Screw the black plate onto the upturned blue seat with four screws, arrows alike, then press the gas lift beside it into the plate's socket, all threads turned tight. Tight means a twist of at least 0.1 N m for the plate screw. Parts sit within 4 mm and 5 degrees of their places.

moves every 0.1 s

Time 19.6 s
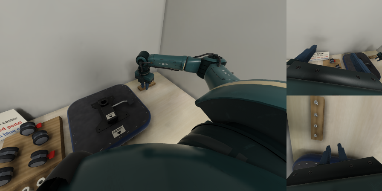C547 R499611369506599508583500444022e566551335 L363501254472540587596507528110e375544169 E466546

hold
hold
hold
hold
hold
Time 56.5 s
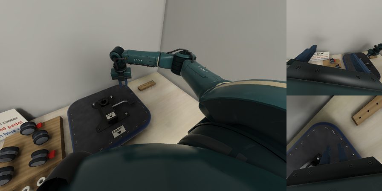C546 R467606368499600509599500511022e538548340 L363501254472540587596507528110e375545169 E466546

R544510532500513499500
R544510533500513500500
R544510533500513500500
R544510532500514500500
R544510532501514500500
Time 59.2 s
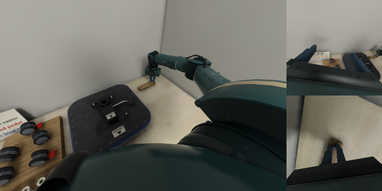C546 R515624404504599510592500462010e555554338 L363501254472540587596507528110e375544169 E466546

hold
hold
hold
R500490500
R499481499
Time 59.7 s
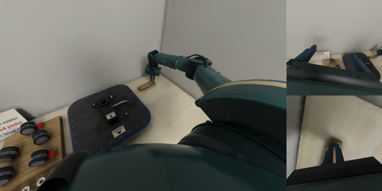C547 R515621404504599510592500462009e555553338 L363501254472540587596507528110e375544169 E466546

R496478495
R491481487500499500500
R483482476500494500500
R476483465499489500500
R471484459499487500500
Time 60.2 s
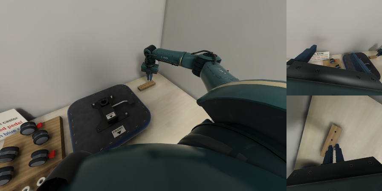C546 R507611392503599510596500472009e561549337 L363501254472540587596507528110e375544169 E466546

R469485457499487500500
R469485456499488500500
R469485456499489500500
R469486456499489500500
R469486456499488500500
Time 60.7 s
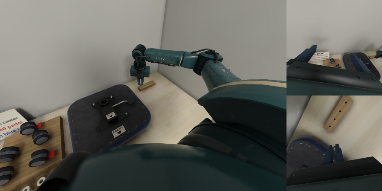C546 R491604369501600510600500493009e562548337 L363501254472540587596507528110e375544169 E466546

R469486456499488500500
R469486456500488500500
R469487456500488501500
R469489456499488500500
R468492455499488500500
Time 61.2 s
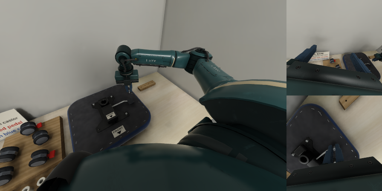C546 R474597346499600509599500515009e552547339 L363501254472540587596507528110e375544169 E466546

R468495455500488500500
R468497455500488500500
R468498455500488500500
R468501454500487500500
R468504455500487500500
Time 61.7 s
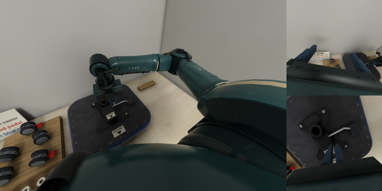C546 R458596321497600509593500537009e533548340 L363501254472540587596507528110e375544169 E466546

R469509456500488501500
R470514457500489501500
R473519462500490500500
R477522468500492500500
R484520477500494501500
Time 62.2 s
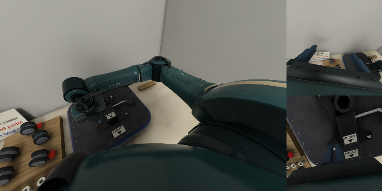C546 R444604301495599509585500553009e514552334 L363501254472540587596507528110e375544169 E466546

R490514485500496501500
R495507494
hold
R500500500
hold
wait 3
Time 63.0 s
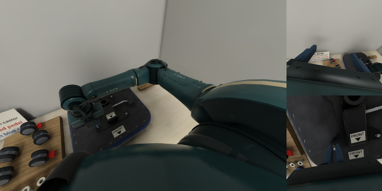C546 R442607299494599509583500555009e510554332 L363501254472540587596507528110e375544169 E466546

R500505499
R501509498
R501510499
R500508500
R500507500
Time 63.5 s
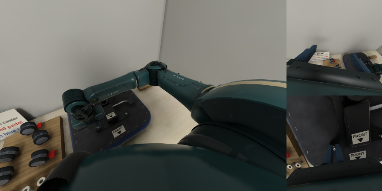C546 R442611298494599509583500555009e511556332 L363501254472540587596507528110e375544169 E466546

R500506500
hold
R500501500
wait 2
R500503499
R499505499
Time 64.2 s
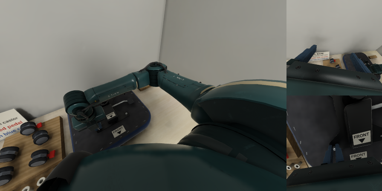C546 R442613298494599509583500555009e511557332 L363501254472540587596507528110e375544169 E466546

R499504499
R500502500
hold
hold
hold
R500501500
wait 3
R500502500
hold
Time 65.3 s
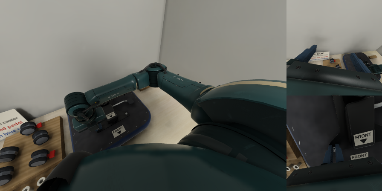C546 R442614298494599509583500555009e511557332 L363501254472540587596507528110e375545169 E466546

hold
R500500500500500500510
R500499500
hold
hold
hold
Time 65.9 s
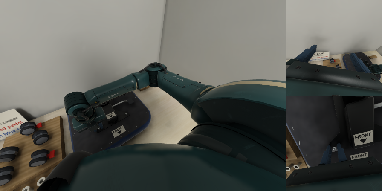C546 R442613298494599509583500555019e511557332 L363501254472540587596507528110e375544169 E466546

hold
hold
R501489500
R504478502
R510472512500502500500
R517473525500505499500
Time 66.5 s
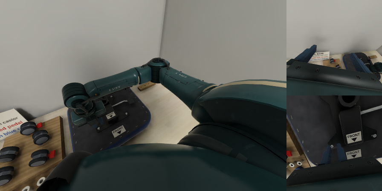C546 R445605301494599509585500553019e513553334 L363501254472540587596507528110e375544169 E466546

R522474534500508500500
R526475539500510500500
R527476541499510500500
R527477543499509500500
R527478542500509500500
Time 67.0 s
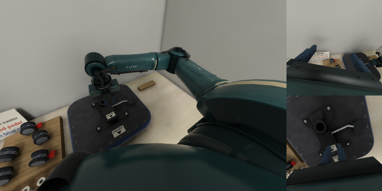C546 R458592323495599509592501538019e531546340 L363501254472540587596507528110e375545169 E466546

R527478542500510499500
R527477542500510499500
R527477542500509500500
R527477541501509500500
R527478541501509500500
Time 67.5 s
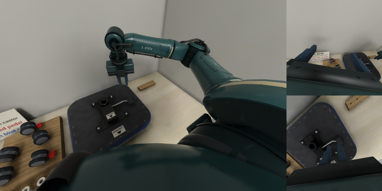C546 R472580345497599510598500522019e547540341 L363501254472540587596507528110e375545169 E466546

R525479539500509500500
R522481535500508500500
R516486526500506500500
R511491516
R506496508501502500500
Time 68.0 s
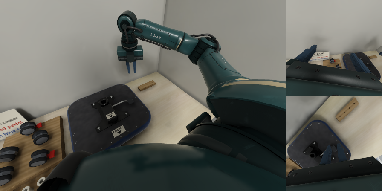C546 R482572359498599510599501512019e554536340 L363501254472540587596507528110e375544169 E466546

hold
hold
hold
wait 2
R499500500
hold
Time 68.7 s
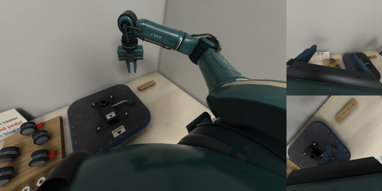C546 R482572359498599511599500511019e554536340 L363501254472540587596507528110e375544169 E466546

hold
hold
R500500499 B497498500
B489491500
B478483500
B470476500
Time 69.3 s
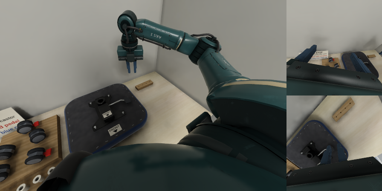C547 R482572359499599511599500511019e553536340 L363501254472540587596507528110e373544170 E466546

R502500500500500500500 B468473500
B471475500
B479483500
B490492500
hold
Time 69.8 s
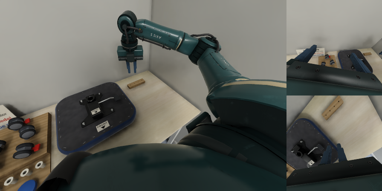C546 R481572359499599511599500511019e554536340 L363501253472540587596507528110e375545169 E466546

hold
hold
hold
hold
hold
R500498500 L500498500
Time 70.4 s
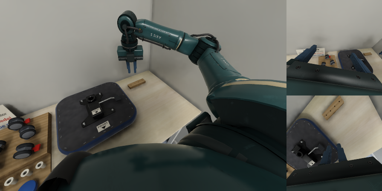C546 R482572359499599511599500511019e554536340 L363501254472540587596507528110e375544169 E466546

R500492500e500492500 L500492500e500492500
R500484500e500484500 L500484500e500484500
R500477500e500478500 L500477500e501475497
R500475500e499478500 L500475500e503471493
R500476500e499478500 L500475500e501474496
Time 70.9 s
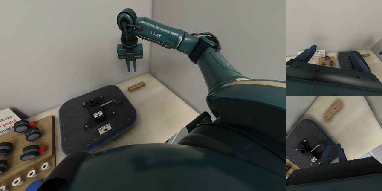C546 R481571359499599511599500511019e554537340 L363499253472540587596507528110e376543167 E466546

R500480500e500480500 L500479500e500480501
R500482500e501480500 L500482500e498485505
R500486500e501481500 L500486500e497491508
R501493500 Le498496506
hold
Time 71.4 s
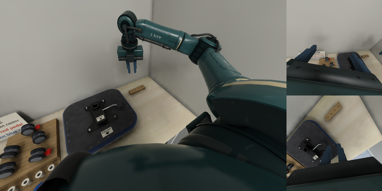C546 R482573359499599511599500511019e554536340 L363501253472540587596507528110e375545169 E466546

hold
R499499500 L500499500
hold
E502500
E515500
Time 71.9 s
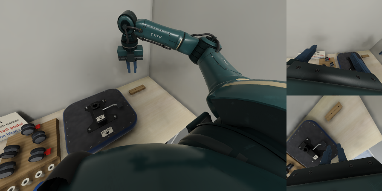C546 R482572359499599511599500510019e555536339 L363501254472540587596507527110e375544170 E467546

E541500
E575499
E607499
E632499
E648499
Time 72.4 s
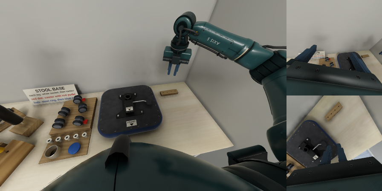C546 R544572351504599510593500464019e599536301 L390501312515540590598507481110e362544231 E494546

E652499
E644499
E625499
E597499
E561499
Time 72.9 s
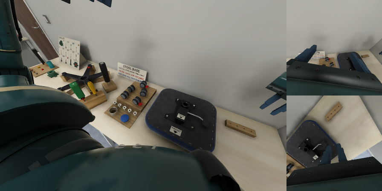C546 R612572294509599505549500413019e623536219 L467501360569540561564507423110e395544315 E533546

hold
hold
hold
hold
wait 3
L501500500
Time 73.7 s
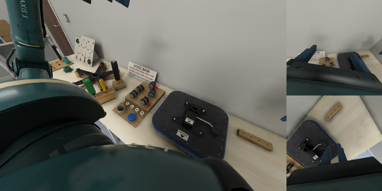C546 R616573285510599505543500410019e622536210 L477501362573540556558507419110e401544322 E537546

L503500498500502500500
L505500496500504499500
L508499494499505498500
L512499491498507498500e497498498
L515499488498510498500e496495497
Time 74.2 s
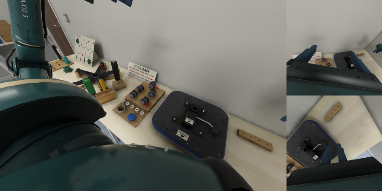C546 R616573286510599505543500410019e622536210 L481501358578539548551504414110e401544322 E537546

L517499486498512497500e497498498
L518497484497513495500e499497499
L519495481496514494500e497497498
L520493479495514492500e498495498
L520491478494515491500e497496498
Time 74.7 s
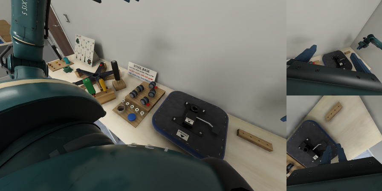C546 R616573286510599505543500410019e622536210 L491498349591532525528494404110e399542321 E537546

L519489477492516489500e498496498
L516485478491515487500e496496497
L514481480489514486500e496495498
L512477483487513484500e496494498
L509474488486511482500e496494496
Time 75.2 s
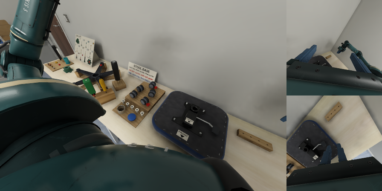C546 R616573285510599505543500410019e622536210 L499489338599510495498472404110e398539319 E537546

L505472495484508481500e496495495
L502470503481506480500e496495494
L499469512479503480500e496494495
L496470522477500480500e495494495
L492474533475496480500e495493494
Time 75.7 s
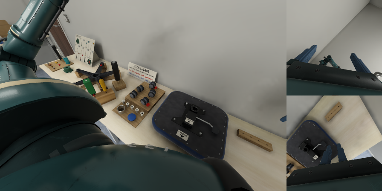C546 R616573286510599505543500410019e622537210 L498474344595471493477444420110e395536317 E537546

L488480544473493481500e495493493
L485488552471490483500e494494494
L482498559469487485500e494494494
L478509564468485487500
L475522567467484490500
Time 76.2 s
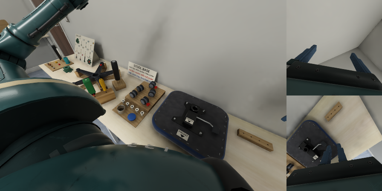C546 R616572286510599505543500410019e622536211 L489472374581453535471416454110e393532313 E537546

L472535567465483493500
L470547562464482496500
L469558555463483498500e494493491
L468567545463484499500e495498493
L467575535463485501500e495499492
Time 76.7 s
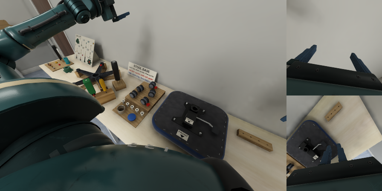C546 R616573286510599505543500410019e622536210 L472501403561488578472404507110e390530308 E537546

L465578524463487502500e495496491
L466579512462489503500e495496491
L465577501462490503500e494495489
L461576491463490504500e494494488
L450570483463488505500e493493485
